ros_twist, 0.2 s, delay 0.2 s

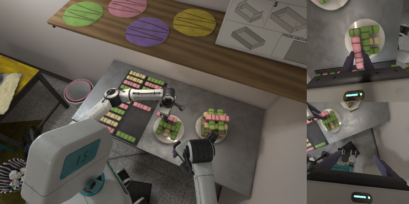R 384 -180 412, 0 0 -100, 0 -100 0, 128. L 565 155 101, -1 0 -100, -87 -49 1, 31. Base. Camera 212 -228 1175, 28 42 -86, 80 -60 -3

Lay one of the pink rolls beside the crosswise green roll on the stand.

right_twist: {linear: {x: 0.000, y: 0.000, z: 0.000}, angular: {x: 0.00, y: 0.00, z: 0.00}}
right_gripper: {position: 0.128}
left_twist: {linear: {x: 0.025, y: -0.023, z: -0.031}, angular: {x: 0.00, y: 0.00, z: 0.00}}
left_gripper: {position: 0.031}
cmd_vel: {linear: {x: 0.000, y: 0.000}, angular: {z: 0.00}}
